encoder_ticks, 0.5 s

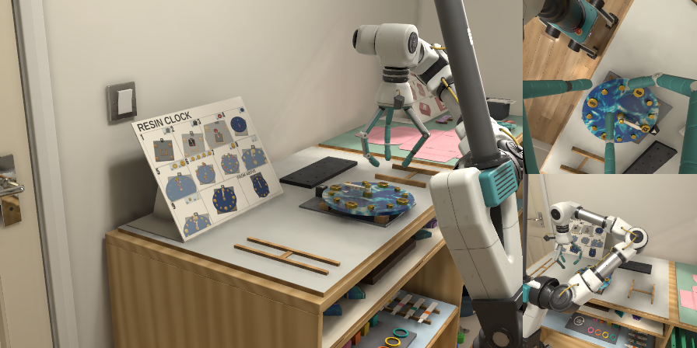R joints 144 36 -78 121 -48 102 -92, 336 -66 1000, 0 0 -100, 100 7 0, 60, tips 0 -36 183, 32 18 184, -31 18 183. Torso joints 123. Base. Camera -286 1205 1418, 59 -75 -30, -78 -62 0
3690,2462,1164,3419,1497,3206,1000,60,0,-36,183,32,18,184,-31,18,183,123,0,0,2048

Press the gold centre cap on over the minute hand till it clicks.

done
